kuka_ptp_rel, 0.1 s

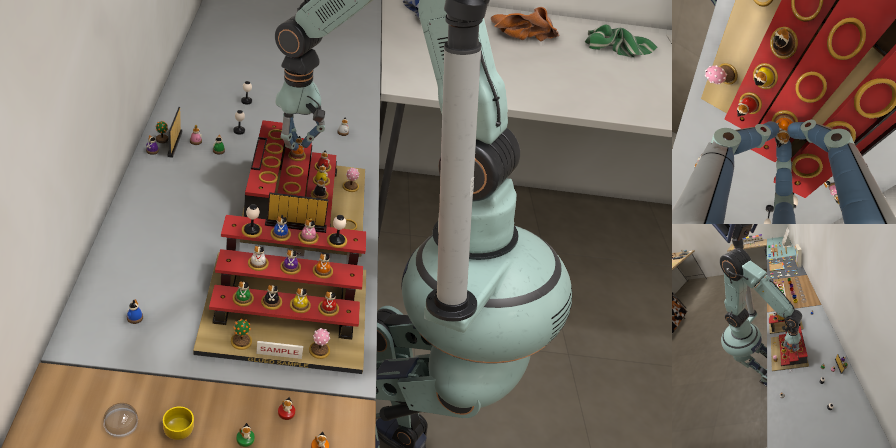R joints 0 10 119 -3 44 -31, 368 -13 867, -6 -4 -100, 84 54 -7, 12, tips 0 -15 146, 12 7 145, -12 7 145. Torso joints 171. Base. Camera -382 1190 1808, 36 -69 -63, -83 -54 11

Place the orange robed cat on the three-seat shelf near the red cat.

PTP_REL {A1 -0.02, A2 0.10, A3 0.13, A4 -0.02, A5 -0.23, A6 0.04}
GRIP(0.0)
